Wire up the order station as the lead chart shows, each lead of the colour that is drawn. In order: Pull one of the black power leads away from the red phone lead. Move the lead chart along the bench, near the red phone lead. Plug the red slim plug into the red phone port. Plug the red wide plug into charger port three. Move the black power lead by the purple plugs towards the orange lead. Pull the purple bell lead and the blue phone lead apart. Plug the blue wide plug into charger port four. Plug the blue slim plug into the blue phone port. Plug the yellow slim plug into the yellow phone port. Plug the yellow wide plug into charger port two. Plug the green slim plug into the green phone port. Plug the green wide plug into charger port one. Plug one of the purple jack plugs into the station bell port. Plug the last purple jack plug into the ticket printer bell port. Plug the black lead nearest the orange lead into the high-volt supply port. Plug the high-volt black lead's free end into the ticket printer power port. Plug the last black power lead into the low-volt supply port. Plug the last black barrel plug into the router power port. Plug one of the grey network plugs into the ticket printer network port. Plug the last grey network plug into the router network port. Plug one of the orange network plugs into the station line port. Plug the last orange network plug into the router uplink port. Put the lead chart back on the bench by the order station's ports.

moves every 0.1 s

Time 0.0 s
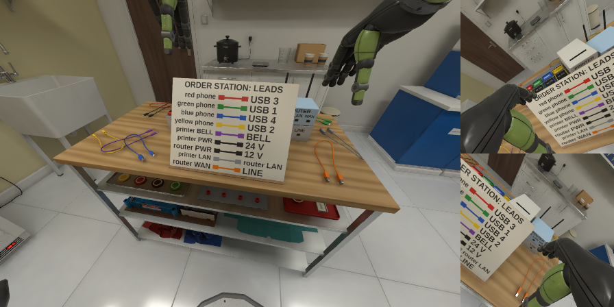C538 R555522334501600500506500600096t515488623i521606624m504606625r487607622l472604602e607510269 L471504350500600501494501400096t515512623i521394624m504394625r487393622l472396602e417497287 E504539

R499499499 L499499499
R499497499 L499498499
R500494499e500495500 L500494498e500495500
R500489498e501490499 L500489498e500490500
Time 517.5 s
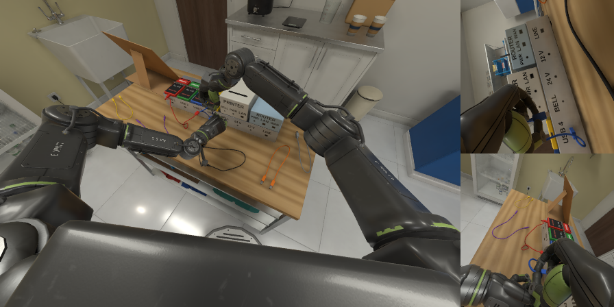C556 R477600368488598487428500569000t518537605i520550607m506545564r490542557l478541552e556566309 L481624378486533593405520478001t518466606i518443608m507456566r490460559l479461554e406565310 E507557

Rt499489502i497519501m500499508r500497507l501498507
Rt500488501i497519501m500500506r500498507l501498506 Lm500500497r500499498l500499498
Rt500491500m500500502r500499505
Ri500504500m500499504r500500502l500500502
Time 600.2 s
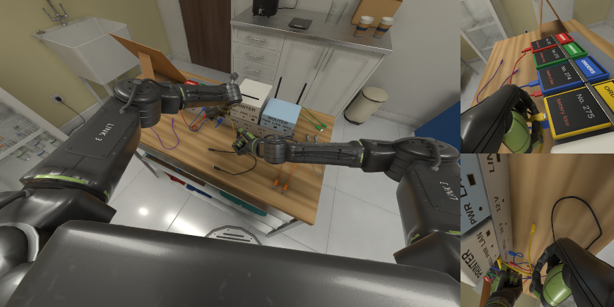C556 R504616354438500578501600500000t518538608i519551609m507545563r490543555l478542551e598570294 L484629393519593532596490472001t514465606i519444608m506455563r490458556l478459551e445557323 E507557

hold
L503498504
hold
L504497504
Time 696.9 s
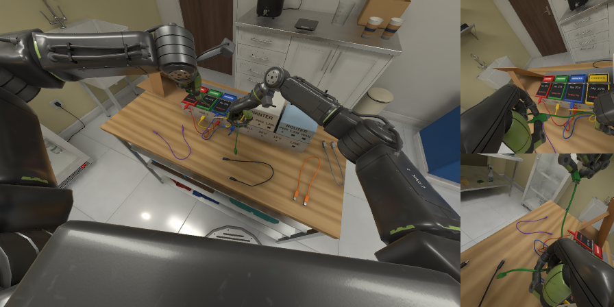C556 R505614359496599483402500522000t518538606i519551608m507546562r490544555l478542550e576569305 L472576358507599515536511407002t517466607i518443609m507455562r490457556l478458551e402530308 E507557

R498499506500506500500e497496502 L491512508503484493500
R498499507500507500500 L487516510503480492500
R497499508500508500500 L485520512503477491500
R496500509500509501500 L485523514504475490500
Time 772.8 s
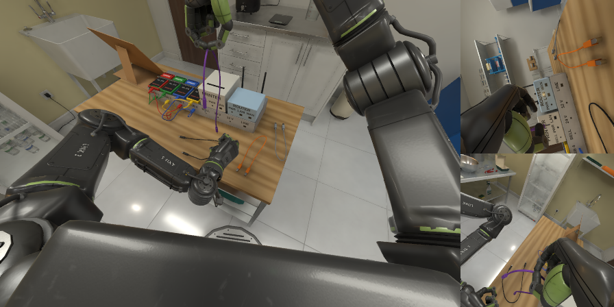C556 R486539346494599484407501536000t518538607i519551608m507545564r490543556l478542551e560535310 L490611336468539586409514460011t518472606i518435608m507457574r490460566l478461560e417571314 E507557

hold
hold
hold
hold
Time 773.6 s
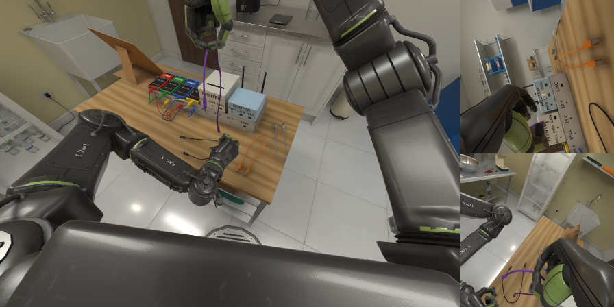C556 R486539346494599484407500536000t518538607i519551608m507545564r490543556l478542551e560535310 L490611336468539586409514460011t518472606i518435608m507457574r490460566l478461560e417571314 E507557

hold
hold
hold
hold
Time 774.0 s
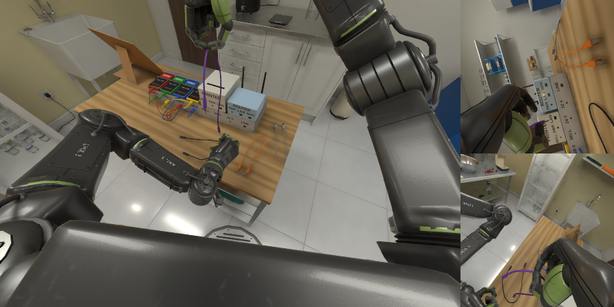C556 R486539346494599484407501536000t518538607i519551608m507545564r490543556l478542551e560535310 L490611336468539586409514460011t518472606i518435608m507457574r490460566l478461560e417571314 E507557

hold
L499497508501500501500i499499500
L498495518501500502500
L496494524501500503500
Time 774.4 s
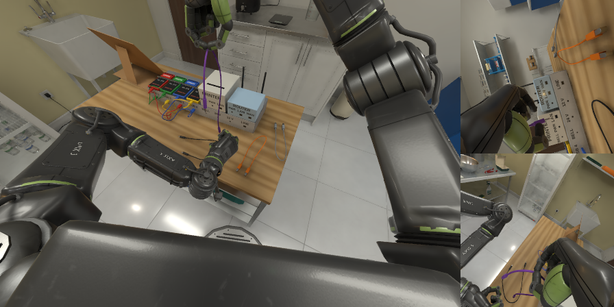C556 R486539346494599484407500536000t518538607i519551608m507545564r490543556l478542551e560535310 L489610342467538587409512460012t518472606i517434608m507457574r490460566l478461560e415569314 E507557

L496494524500500503500
L496496520e493487500
L496497515e494489500
L496497512
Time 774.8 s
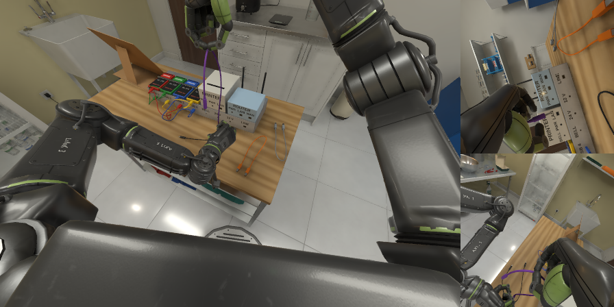C556 R486539346494599484407501536000t518538607i519551608m507545564r490543556l478542551e560535310 L487609350466537586409510460012t518472606i517434608m507457574r490460566l478461560e412564314 E507557

L496498509
L498498505
hold
hold
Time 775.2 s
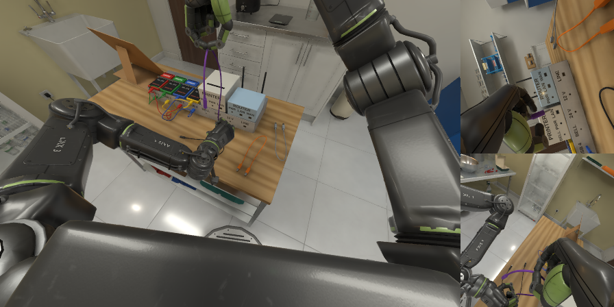C556 R486539345494599484407501536000t518538607i519551608m507545564r490543556l478542551e560535310 L486609353466537586409510460012t518472606i517434608m507457574r490460566l478461560e410563314 E507557

hold
hold
hold
L501498500
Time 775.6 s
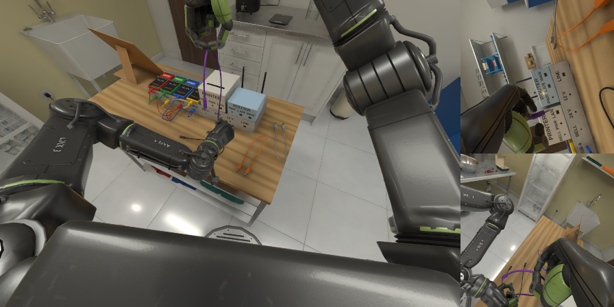C556 R486539345494599484407501536000t518538607i519551608m507545564r490543556l478542551e560535310 L486608353466537586409510460012t518472606i517434608m507457574r490460566l478461560e410563314 E507557

L502498502t500495500i501505500
hold
Li501505500
Li500505500
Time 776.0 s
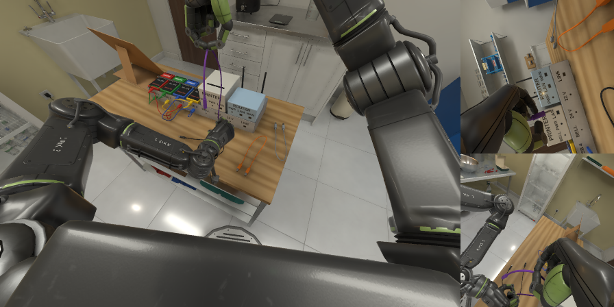C556 R486539345494599484407501536000t518538607i519551608m507545564r490543556l478542551e560535310 L486608353466537586409510460005t518468606i518439608m507457574r490460566l478461560e410563314 E507557

Lt500499500i500505500
Lt500498500i501505500
Lt500497500i501505500
L501499499t500497500i501505500
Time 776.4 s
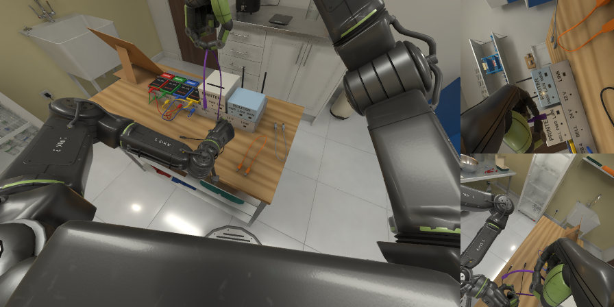C556 R486539345494599484407501536000t518538607i519551608m507545564r490543556l478542551e560535310 L486608353466537586409510460000t518466607i519444608m507457574r490460566l478461560e410563314 E507557

Lt500500499i500501499
Lt500498498i500503497m500500499r500500498l501500498
Lt501495497i501505496m500500497r500500497l501500497
Lt501494497r500500497
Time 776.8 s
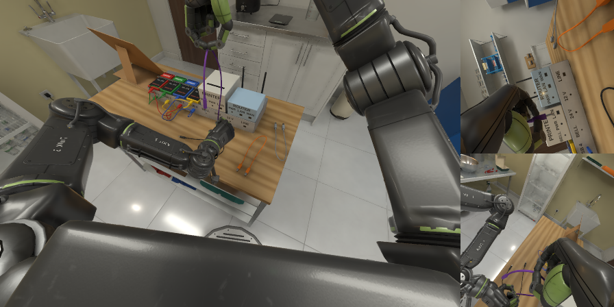C556 R486539345494599484407501536000t518538607i519551608m507545564r490543556l478542551e560535310 L486608353466537586409510460000t518465606i519446607m507457572r490460564l479461558e410563314 E507557

Lt501493497i501506497m500500497r500500497l501500497
Lm500500497r500500497
Lm500500497r500500497l501500498
Li501506497m500500497r500500497l500500498
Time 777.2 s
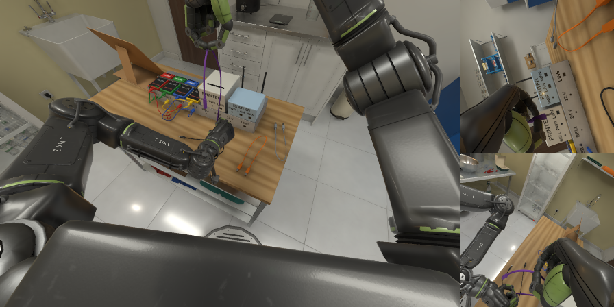C556 R486539345494599484407501536000t518538607i519551608m507545564r490543556l478542551e560535310 L486608353466537586409510460000t518465606i519446607m507457569r490460561l479461555e411563314 E507557

Lm500500497l500500498
R502500498t500506497i501494496m500499500r500500501l501499501 Lt501491496i502508496m500500497r500499497l500499498
R510504495t501510495i502491494 Lt502485492i503514492r500499498
R520509492t501511494i502490493 Lt503480488i504518487m500499498l500499499
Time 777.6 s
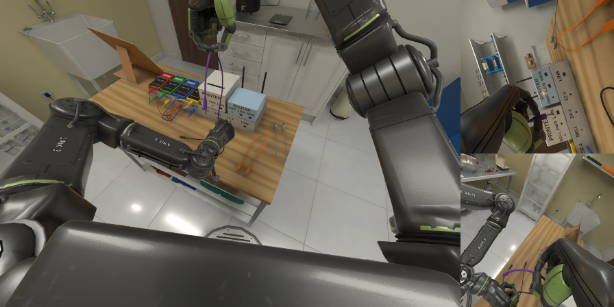C556 R488541344494599484407501536000t518538607i519551608m507544564r490543557l479541552e562536310 L486608353466537586409510460000t518464606i519446608m507457565r490459558l479460553e411563314 E507557

R530514490r499500499l500500499e531515497 L501497499498500499500t502480487i503519486m500499498r499499499l500499499
R536518488m500501499l500501499 L500495499494500497500t502479487i504520486
R539522487500500501500t501512493i502489492 L498492499492500495500m500499499r500499499l500499499
R538526488t502514492i503487491 L497492498490500494500t502481488i504518487m500499499r500499499l500499499
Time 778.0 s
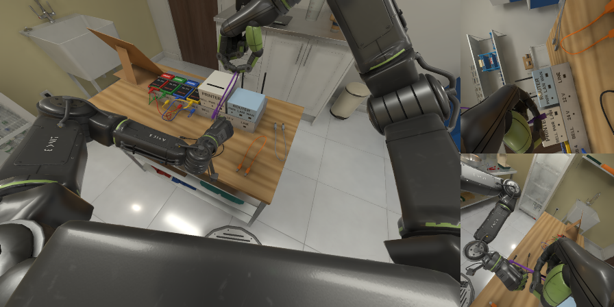C556 R503550340493599484407499536000t518538607i520551608m507545563r490543556l478542551e577545307 L485607353469547583410512459000t517464606i519446608m507455563r490458557l478459552e407561313 E507557

R535529492500498502500t502516490i503485489 L496491499488500494500t502485491i503514490r500499498
R532532495501497503500t502518488i503483487 L495490500487500493500r500499499
R531534497501497503500i503484488 L495489500486500492500r500499499
R529535498501497503500t501513492i502488491m500500499r500501499l500500499 L495488500485500492500
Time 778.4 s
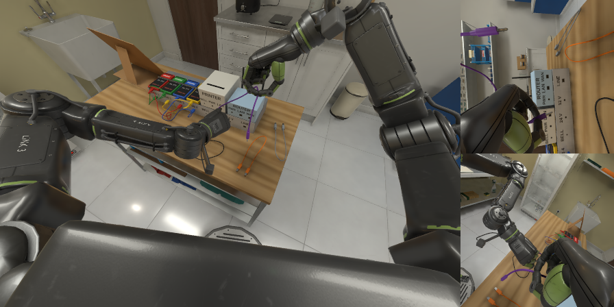C556 R517565338490598485405495532000t518539607i520551608m507545563r490543556l478542551e591559301 L484604353475566571411513457000t517464606i519446608m507455563r490457556l478458551e401555309 E507557

R526538500501497504500t501511494i502490493 L494486501485500492500
R522540503502496504500 L494486501485500492500e484480490
R513542507502496505500 L494485502485500492500t502484490i503515489e486478489
R503543512502497507500m500500501 L494483503484500492500
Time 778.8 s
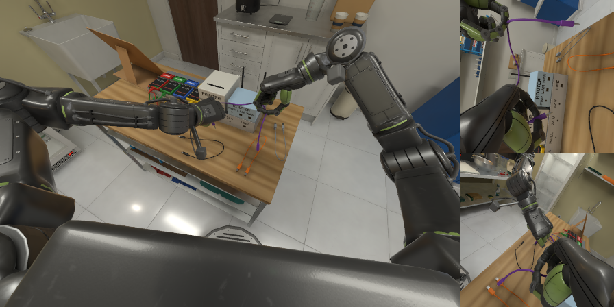C556 R524583341483598487404487526000t518538607i519551609m507545562r490544555l478542550e598571293 L481598354484582554412513454000t518464606i519446608m507455563r490457556l478458551e394546305 E507557

R495542515502497508500e494525493 L493480503484500491500t503482489i504517488
R490540516502497508500l501500501e489521497 L493478504485500491500t503481488i504518487
R487536516502497507500t502512493i503489492 L494478504486500492500
R485532515502498507500t502514491i503487490 L495478504487500493500
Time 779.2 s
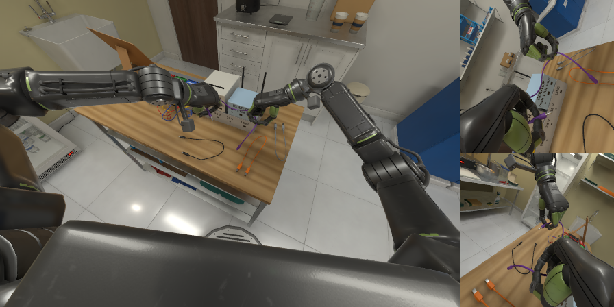C556 R519600348473595488405476521000t518538607i519551608m507545563r490544555l478542551e594581291 L479590355495594535414514451000t518464606i519446608m507455563r490457556l478458551e389538300 E507557

R483525515502499507500t502516489i503485488 L495478504489500494500
R481521515502500506500t502518488i504483487 L497478504490500495500
R479518515502500505500t502516490i503485489 L498479503491500495500
R479517514502500505500t502518488i503483487 L499480502493500496500
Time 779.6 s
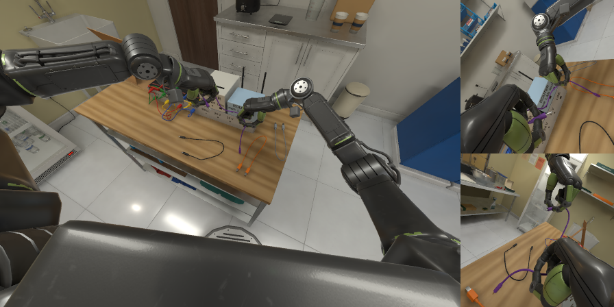C556 R510609355464593489408467520000t518539607i519551609m507545563r490544555l478542551e585587293 L478581357503598521415514449000t518464606i519446608m507455563r490457556l478458551e388535298 E507557

R483513512501501504500t502515491i503487490m500500499 L499481502495500497500
R487509509501501503500 L500483502495500498500
R494504504501500502500t502514492 L500485502496500498500
Rt501511493i502489492 L501487501497500498500
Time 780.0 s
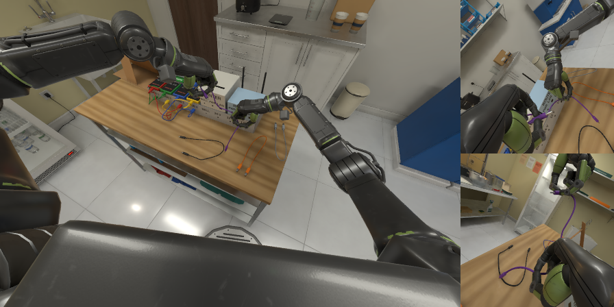C556 R505613359461591490409463520000t518539607i519551609m507545562r490544555l478542551e578589295 L477574358507599515415514448000t518464606i519447608m507455563r490457556l478458551e389533298 E507557

Rm500500501 L501492500
hold
hold
hold
